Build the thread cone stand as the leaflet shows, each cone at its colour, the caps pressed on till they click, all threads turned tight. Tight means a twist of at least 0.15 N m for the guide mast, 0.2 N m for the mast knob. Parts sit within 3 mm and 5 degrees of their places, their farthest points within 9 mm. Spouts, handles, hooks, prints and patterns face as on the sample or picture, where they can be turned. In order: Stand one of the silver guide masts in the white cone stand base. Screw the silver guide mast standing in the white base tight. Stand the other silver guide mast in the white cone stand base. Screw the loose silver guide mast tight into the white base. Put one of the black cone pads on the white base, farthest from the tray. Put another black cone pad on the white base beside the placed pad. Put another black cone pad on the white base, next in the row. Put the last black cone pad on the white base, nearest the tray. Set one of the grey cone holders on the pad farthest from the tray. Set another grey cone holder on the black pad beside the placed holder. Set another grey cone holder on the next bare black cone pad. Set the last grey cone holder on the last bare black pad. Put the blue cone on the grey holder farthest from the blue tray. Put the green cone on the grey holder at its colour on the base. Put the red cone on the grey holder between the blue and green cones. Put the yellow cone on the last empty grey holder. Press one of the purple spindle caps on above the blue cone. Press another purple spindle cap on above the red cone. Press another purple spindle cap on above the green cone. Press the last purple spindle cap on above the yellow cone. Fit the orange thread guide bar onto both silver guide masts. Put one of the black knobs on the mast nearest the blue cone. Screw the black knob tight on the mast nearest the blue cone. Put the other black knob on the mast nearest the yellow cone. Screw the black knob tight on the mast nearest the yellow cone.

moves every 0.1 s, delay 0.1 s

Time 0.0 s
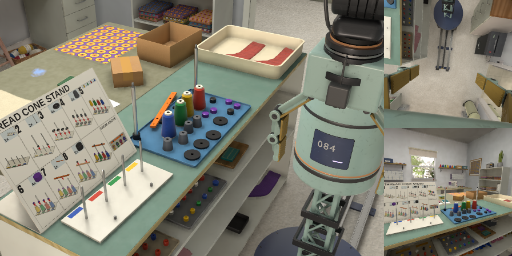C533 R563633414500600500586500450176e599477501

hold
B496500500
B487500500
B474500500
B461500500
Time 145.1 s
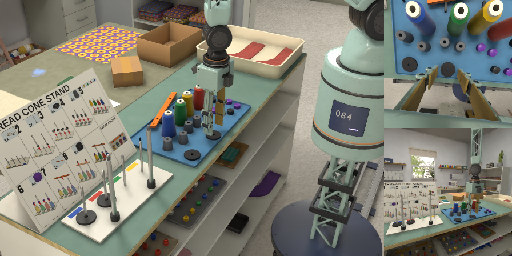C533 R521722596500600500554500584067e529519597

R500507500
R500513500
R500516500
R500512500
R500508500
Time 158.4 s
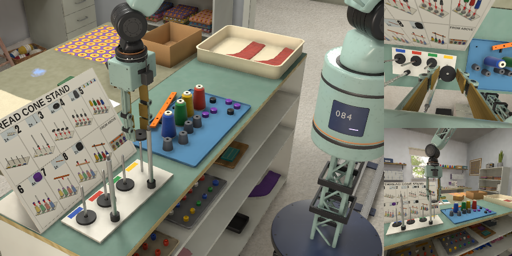C533 R459693543501600500554499584057e534521570

hold
hold
R500504500
R500507500
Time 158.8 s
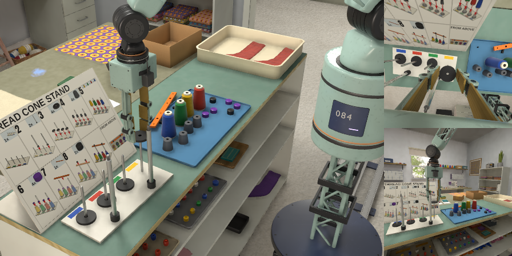C533 R459694542500600500554500584057e534521569

R499510500
R500510500
R500512500
R501515500
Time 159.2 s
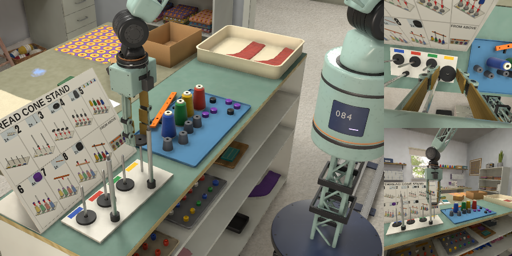C533 R459697542500600500554500584057e532523569

R500521500
R500529500
R500537500
R500542500
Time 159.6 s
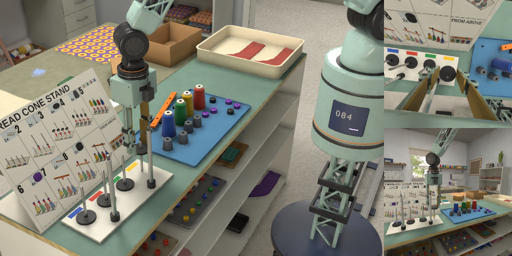C533 R459708542501600500554500584057e528529567

R500539500
R500533500
R500524500
R500516500
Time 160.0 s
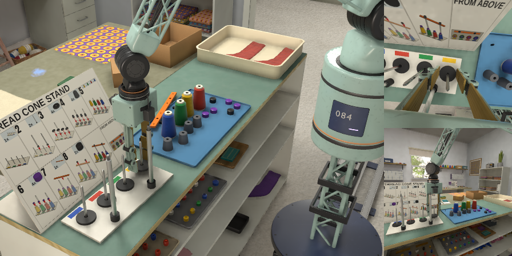C533 R459723542501600500554499584057e522540565

R500509500
R500504500
R500501500
hold
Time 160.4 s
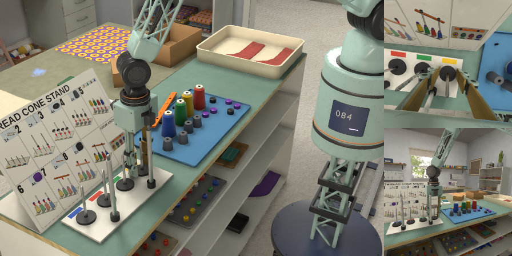C533 R459727542500600500554500584057e520543564

hold
R500500500500500500510
hold
hold
hold
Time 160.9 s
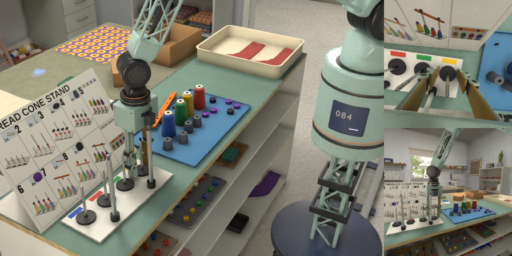C533 R459727542500600500554500584067e520543564

hold
hold
R500490500
R500479500
R500465500
